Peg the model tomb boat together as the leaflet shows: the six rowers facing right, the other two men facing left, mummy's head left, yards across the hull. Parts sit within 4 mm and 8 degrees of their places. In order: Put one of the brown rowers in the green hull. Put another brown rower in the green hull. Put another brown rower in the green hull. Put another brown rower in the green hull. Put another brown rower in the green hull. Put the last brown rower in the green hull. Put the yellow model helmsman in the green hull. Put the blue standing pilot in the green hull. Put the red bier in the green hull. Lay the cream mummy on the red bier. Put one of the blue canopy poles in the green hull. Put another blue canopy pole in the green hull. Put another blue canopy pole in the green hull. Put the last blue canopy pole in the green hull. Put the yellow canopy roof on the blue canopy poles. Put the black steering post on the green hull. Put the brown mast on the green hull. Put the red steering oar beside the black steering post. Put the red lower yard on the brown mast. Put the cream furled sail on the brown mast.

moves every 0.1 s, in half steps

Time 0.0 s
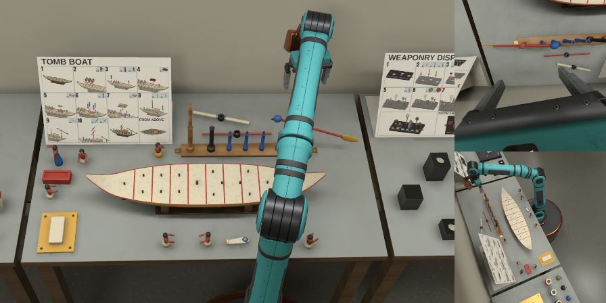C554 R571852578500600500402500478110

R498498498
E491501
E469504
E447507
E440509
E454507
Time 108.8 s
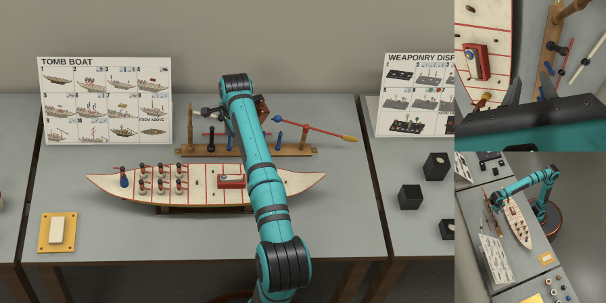C554 R516887550499600499461500592038

R502500546503486499500
R503502556501482498500
R502510561500480500500
R502516555500482500500
R501518535500488500500
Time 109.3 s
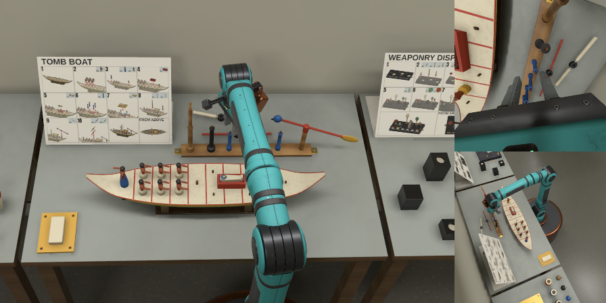C554 R517889561500600500450500587038

R502516517500492500500
R501512505
hold
hold
hold
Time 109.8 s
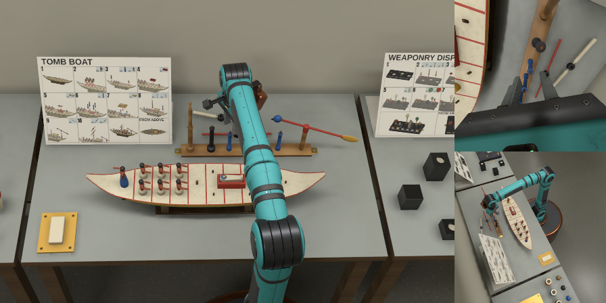C554 R517891564500600499447500585038

hold
R499512497503500499500
R498530496
R498554496
R498568499
R498566499
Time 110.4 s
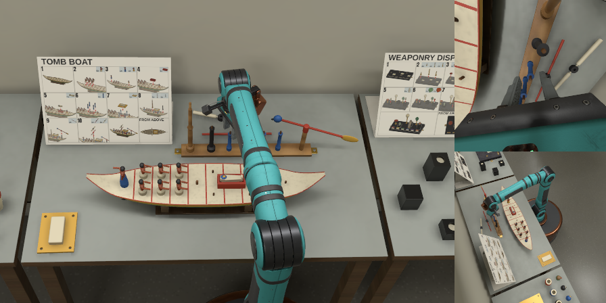C554 R516899564500600501447500585038

R501554498
R499534497
R501516498500500500462
hold
hold
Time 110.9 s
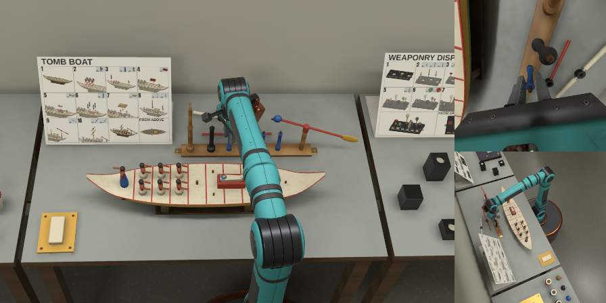C554 R516906564500600500447500585015

hold
hold
R499488497
R499476497
R499468497500496500500
R501464494500490500500
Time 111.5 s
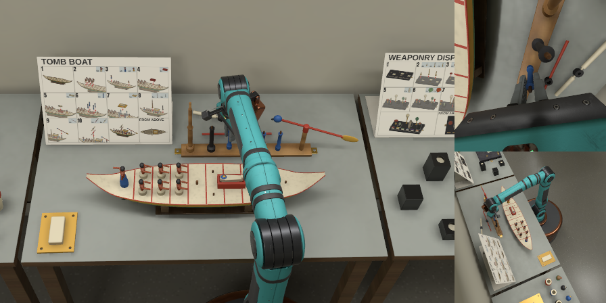C554 R516903564500600500446500584014

R507450485500474500500
R510436473500458500500
R516434460502450501500
R519444451500452500500
R518460454500462500500
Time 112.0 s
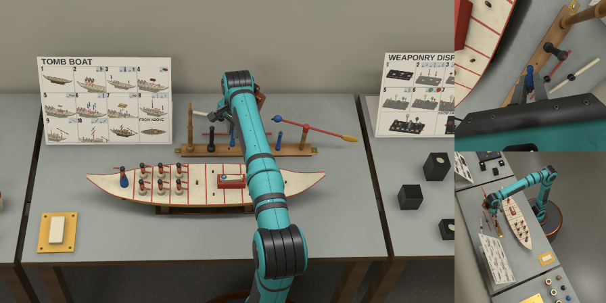C554 R519892557500600501425499566014

R516474458500468500500
R517476452500464500500
R524472439500456500500
R530464424500446500500
R533464418500442500500
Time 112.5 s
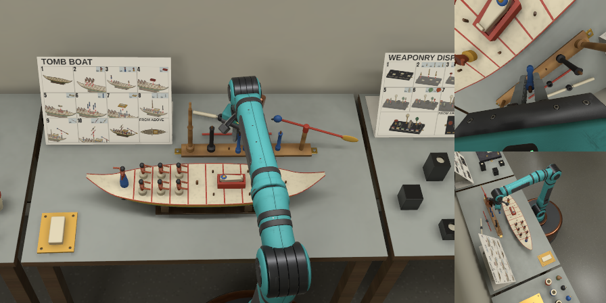C554 R523886546500600501409499540014

R528468426500448500500
R522474440499458498500
R519480452499466498500
R518482455500468498500
R519484451500466500500
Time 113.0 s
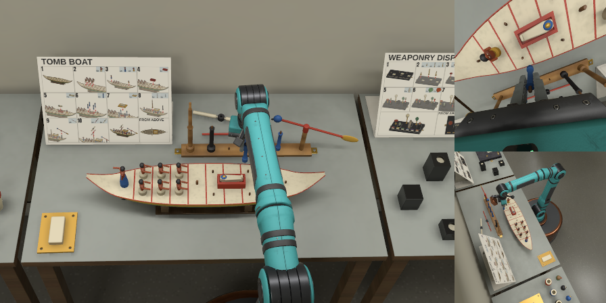C554 R528882535500600500401500512014

R520488446500464500500
R516496458500472500500
R511506473500482500500
R504510488
R502508496500496500500
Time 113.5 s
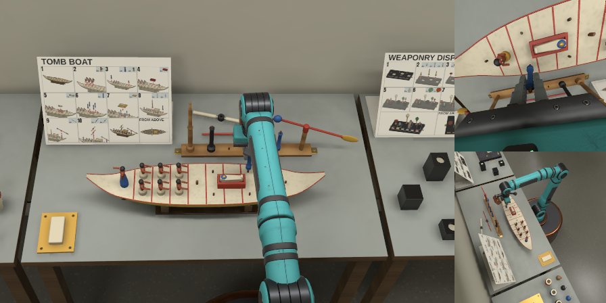C554 R530882528500600501400500497014

hold
hold
hold
R500508498
R500516498498500502500
R500524498
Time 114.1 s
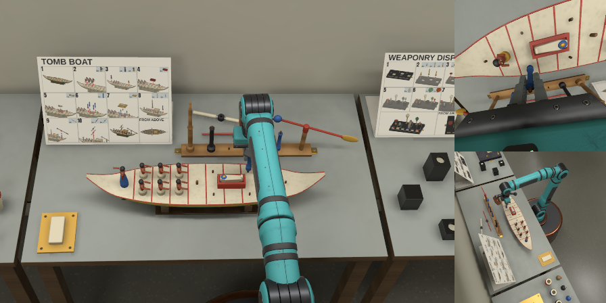C554 R530884528500600500400500496014

R500526498
R500522498
R500514498500500500516
hold
R500502498
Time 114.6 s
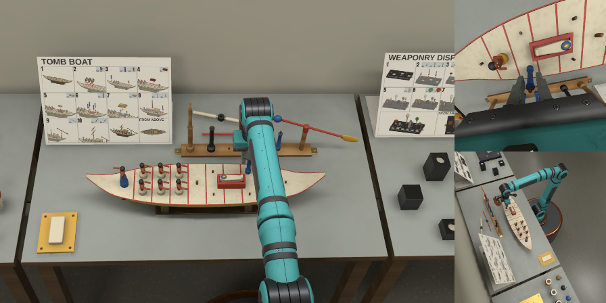C554 R530888528499600499400499496031

hold
R500498498
R500486498
R500470498
R500448498
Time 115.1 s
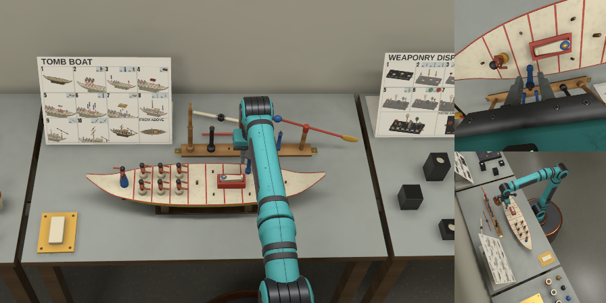C554 R530886528499600499400499496030

R500434498
R500438498
R500452502
R501468516
R501480530500500500508
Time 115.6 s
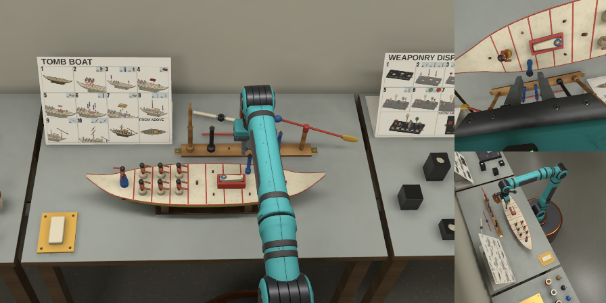C554 R530876530499600500400499496034

R500494544
R500504548
R500510544
R500514540
R500520550
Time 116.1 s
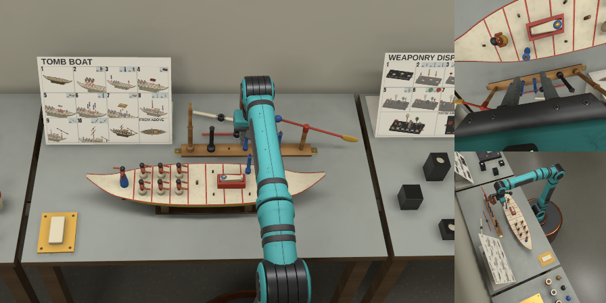C554 R530877539499600499400499496038

R499526568
R499530580
R499532578
R500524560
R500518546
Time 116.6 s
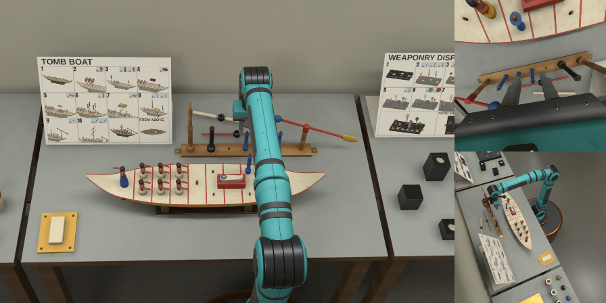C554 R530883554499600499400499496038

R500516542
R500522546
R500528550
R500532546
R501528530502500498500
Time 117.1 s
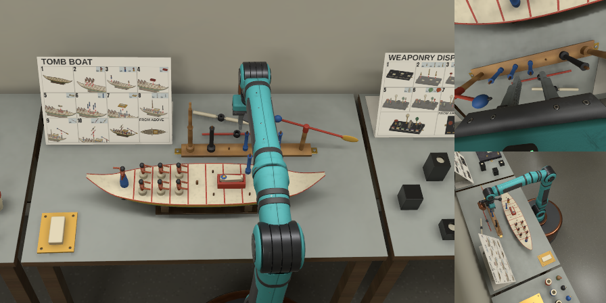C554 R530888563499600499400499496038

R499524514
R500514502
R500508498
hold
hold
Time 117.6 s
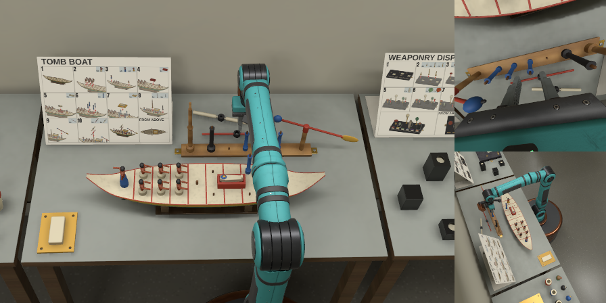C554 R530891564500600500400500496038

hold
hold
R500512498
R500528498
R498552498
R498568498
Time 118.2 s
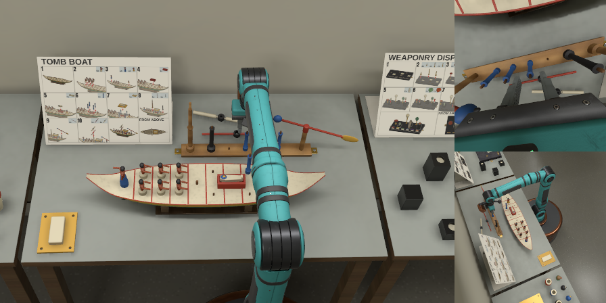C554 R530897564500600500400500496038

R498568496
R500554498
R500532498
R500516498
hold
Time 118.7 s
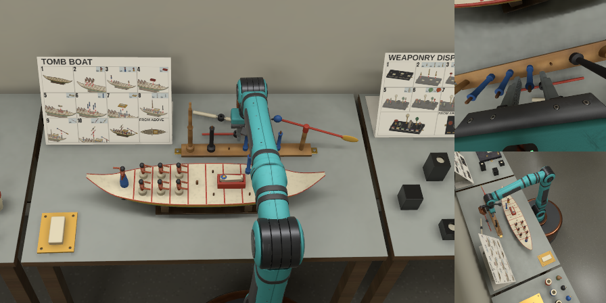C554 R530906564500600500400500496038

hold
hold
R500498498500500502462
hold
hold
hold
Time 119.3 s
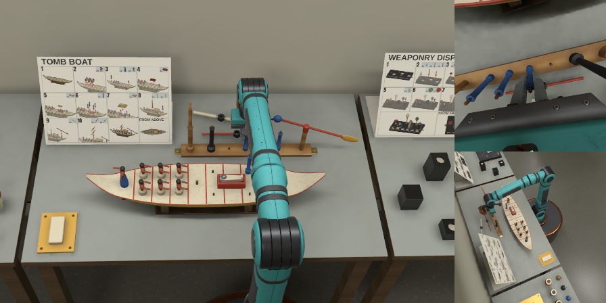C554 R530906564499600500400499496014

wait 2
R500492498
R500482498
R500472498
R500468498500498500500
R496460492500496500500
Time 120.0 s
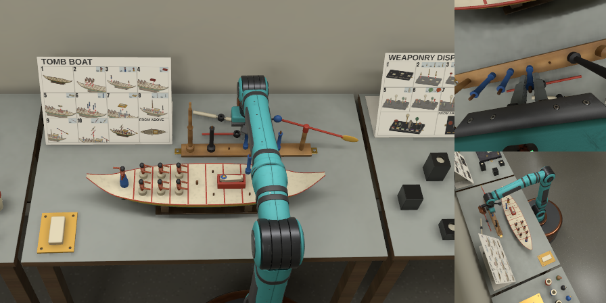C554 R530903564499600500400499496014

R489444482500492500500
R478434467500490500500
R469436454500488500500
R465452451500490500500
R470468459500492500500
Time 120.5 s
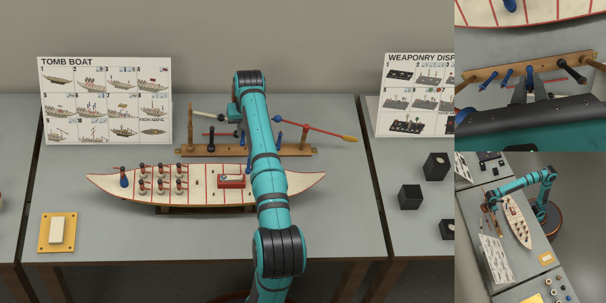C554 R526892558499600500401499489014

R474478463500494500500
R472480461500492500500
R463476445500490500500
R449468427500486500500
R441464418500486500500
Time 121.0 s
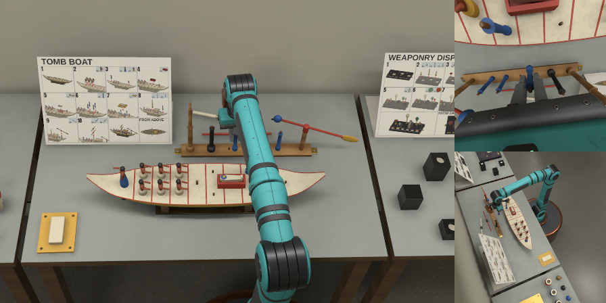C554 R519887549500600500401500483014

R444466422500486502500
R455472436498490502500
R467480454498492502500
R472484461498494501500
R471482458500492500500
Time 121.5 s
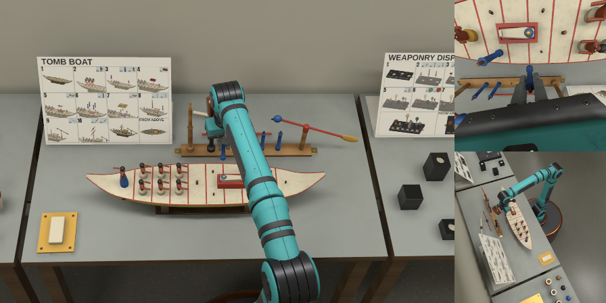C554 R510882537500600499403500476014

R467482451500492500500
R464486447500492500500
R469496456500492500500
R479506471
R490510484
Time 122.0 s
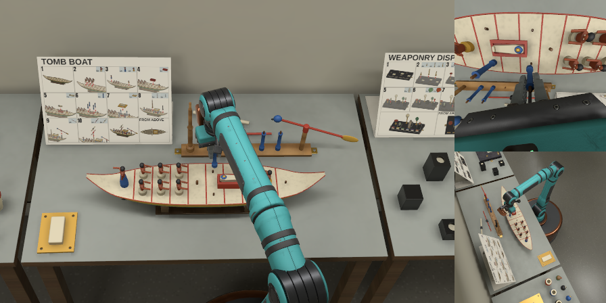C554 R503881528500600500404500470014

hold
R501504498
R501500498
hold
hold
R501506498499500502500
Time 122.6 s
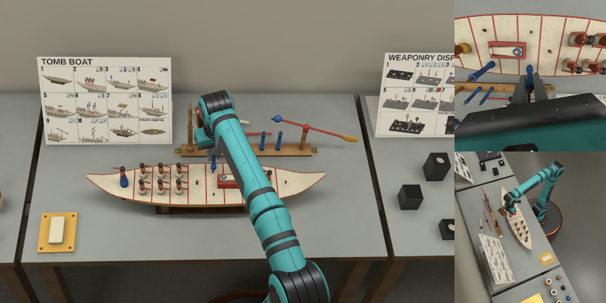C554 R503882527500600500405500470014

R501514498499500504500
R501520498
R501522498
R501522498
R501520498
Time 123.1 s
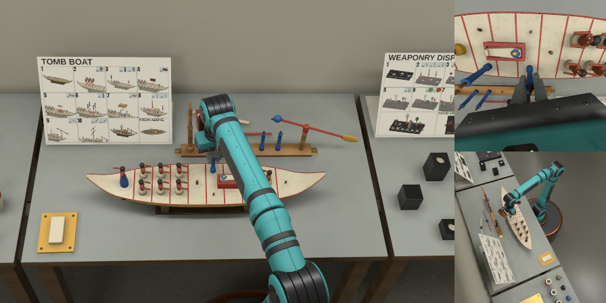C554 R503886527498600499405498470014

R501516498502500501500
R501510498502500501516
hold
hold
hold
R501496498
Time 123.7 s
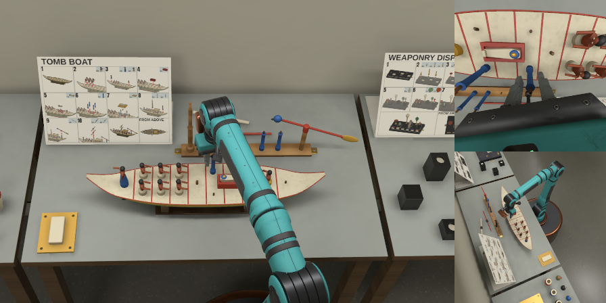C554 R503888527498600500405498470030

R501484498
R501468498
R501448498
R501434498
R501438498
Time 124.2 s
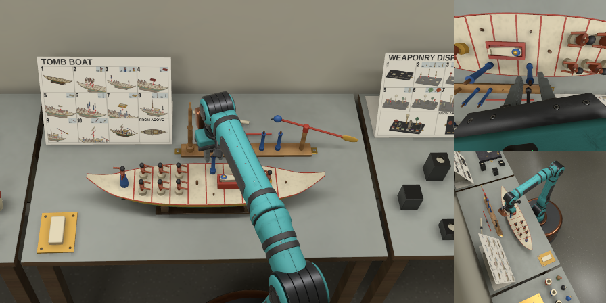C554 R503882527498600500405498470030

R503448499498498499500
R509454505496490499500
R517456514494484498508
R534466530492476498500
R548480543491472495500
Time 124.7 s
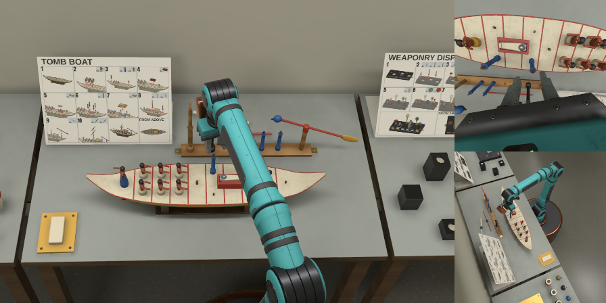C554 R505872529499600497407498463038

R549496545493472495500
R542506538494476495500
R536510531495480497500
R535514532495482497500
R549522547494474494500
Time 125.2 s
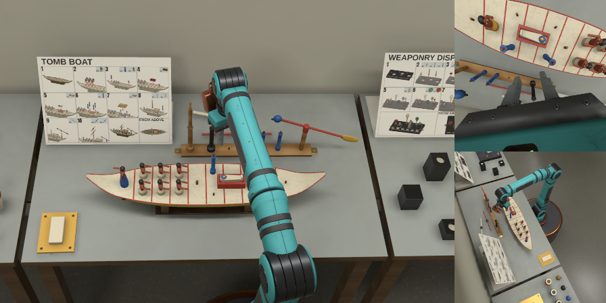C554 R514873538502600492415498448038

R565530563492466490500
R578536575490458489500
R579536575490458490500
R570532563492464491500
R555524549494472492500
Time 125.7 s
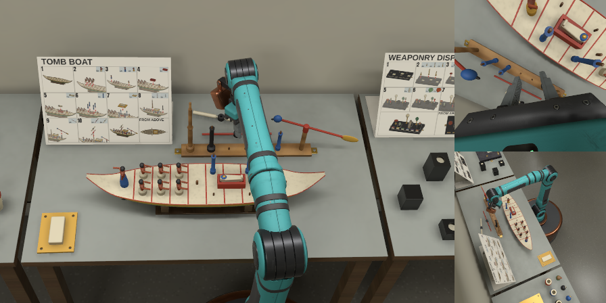C554 R528880552511599488431498428038

R540516536496478493500
R534514532497482494500
R539518537498478494500
R547526547497474493500
R551532547496472491500
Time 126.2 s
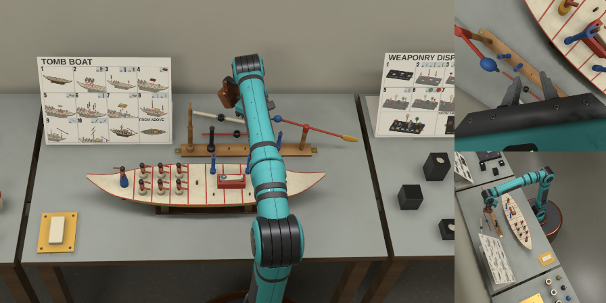C554 R536884560517598487443499418038

R544534542497476492500
R529528527498482494500
R514524512
R506514503
R502508499
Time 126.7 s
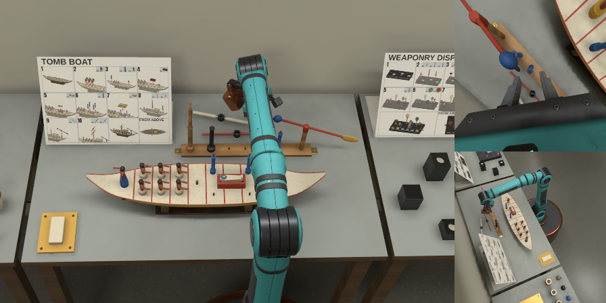C554 R542890566522597488453499412038

hold
hold
hold
R503508496501498497500
R506520494
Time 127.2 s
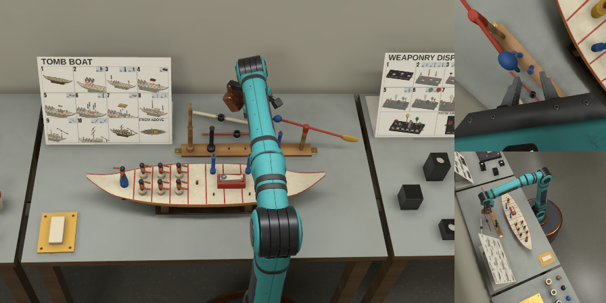C554 R542892566523597488453500411038

R509536491
R511546490
R511542492
R510532493
R506520495
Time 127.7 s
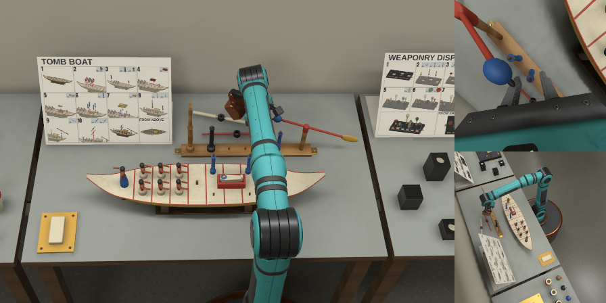C554 R544900565523597488454500411038

R503510496
hold
hold
R499498498500500500462
hold
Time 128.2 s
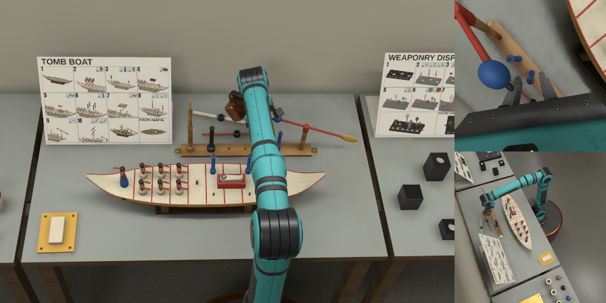C554 R545901564523597488454500411024

hold
hold
R501496497
R501486497
R501476497
R499468498500502500500
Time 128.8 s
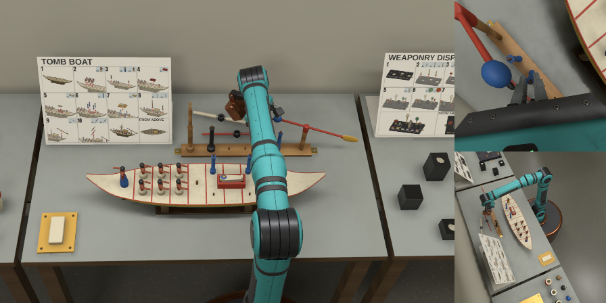C554 R545899564523597488454500411014

R495464496500504500500
R487448484500510500500
R476428472500518500500
R463406457500524500500
R452392445500530500500
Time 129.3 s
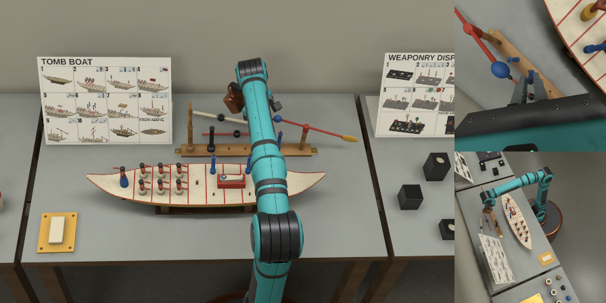C554 R541888561522597487447500415014

R443386436500532500500
R442384430500534500500
R443388425498534501500
R446392414498534501500
R453400402499534501500
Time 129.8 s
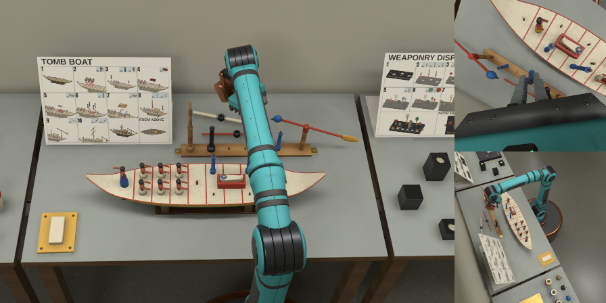C554 R530866547519597482429501430014

R462414390500534500500
R480444378500534500500
R499478371499534502500
R519516370499534502500
R530546376499532502500
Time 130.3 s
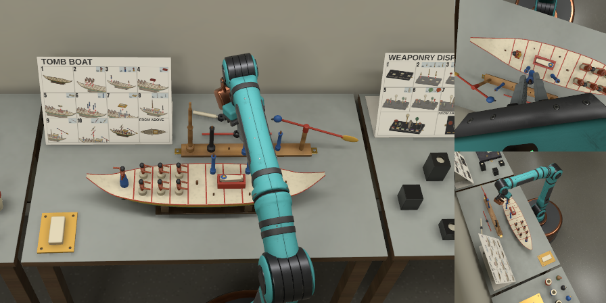C554 R527856524513597478414500449014

R530572395498532499500
R527586417498530499500
R518586444500526500500
R510576465500520500500
R505554482
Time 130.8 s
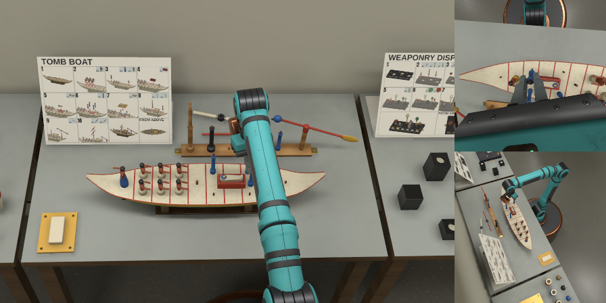C554 R531872508509596475406500467014

R501536492500508500500
R501520496
R501510498
R501504498502500501500
R501500498
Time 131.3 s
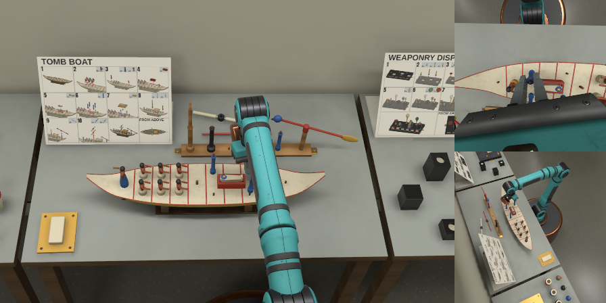C554 R532877507508596475405500470014

hold
hold
R501506498
R501512498
R499518497
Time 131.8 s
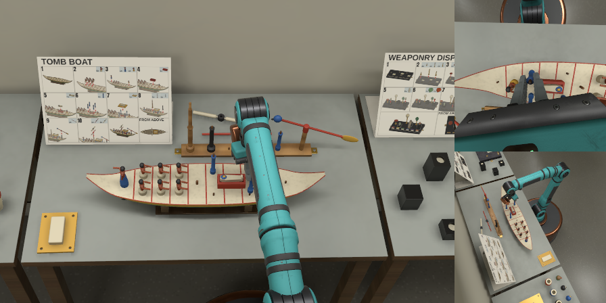C554 R532878507508597475405500470014

R499520497
R499520497
R501518498
R501514496
R501508496500500500516
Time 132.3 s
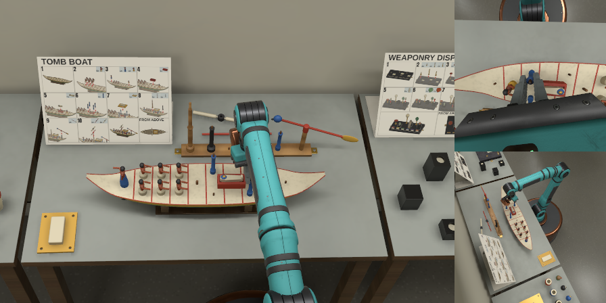C554 R531882507508597475405500470014

R501504496
R501500498
hold
R501496498
R501484498
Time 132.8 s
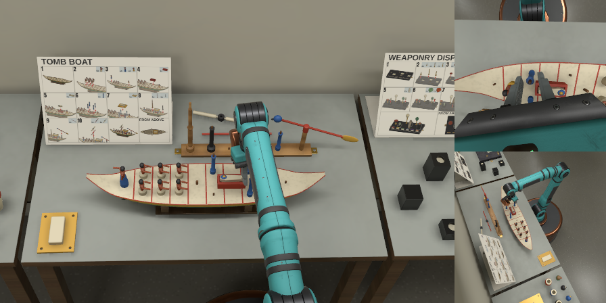C554 R531883507508597475405500470030

R501470498
R501458498
R501454498
R499452502498496499500
R497454510494492498508
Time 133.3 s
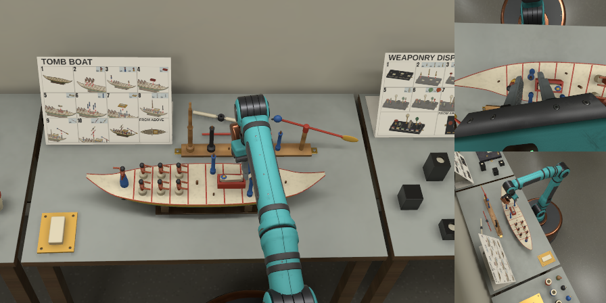C554 R531875507508596475405500469032

R491462535489488496500
R486474561485484495500
R482490574483482494500
R483502573485482494500
R486508555489486495500
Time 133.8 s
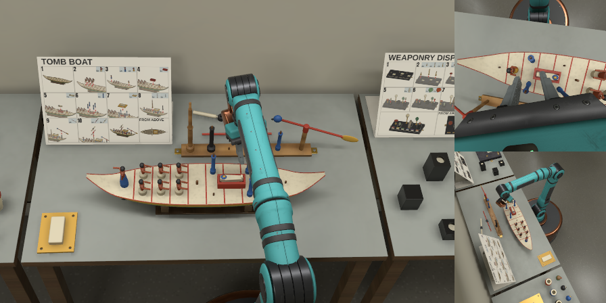C554 R529871519515593467409500459038

R490510542491488496500
R491514547492488494500
R491520565488484492500
R496530592485478490500
R505538614482474488500
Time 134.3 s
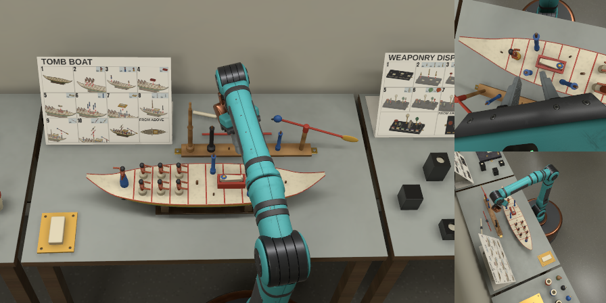C554 R527875533523589462414500449038

R523542624478470485500
R540544624479468484500
R561542620478468482500
R576540612480468483500
R584540606481470482500
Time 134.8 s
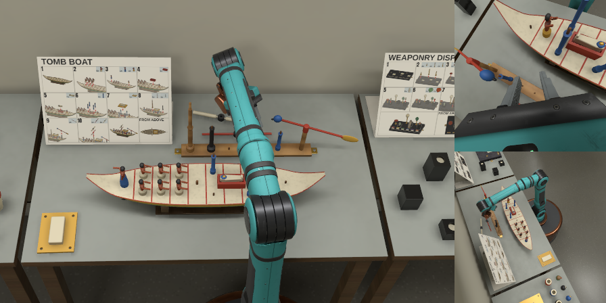C554 R537884558542579456427500431038

R584538595484472482500
R570536577487476485500
R556532557490480487500
R533528535495486491500
R518522516498492494500
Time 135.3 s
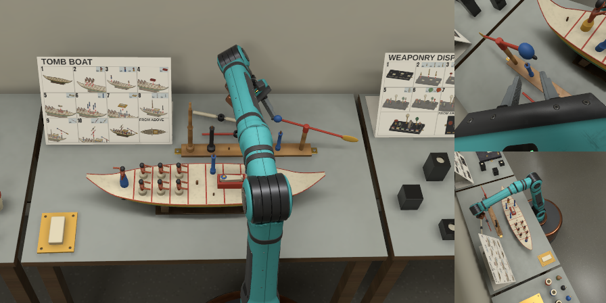C554 R549892571555571456438500422038

R507516505
hold
hold
hold
hold
R507506492
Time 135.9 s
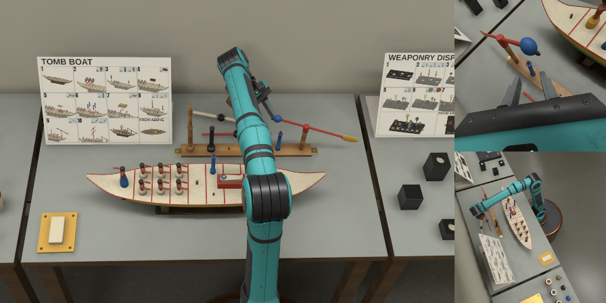C554 R549894572556571457439500421038

R513516487
R526532478499498498500
R538544470
R543552467
R540548467
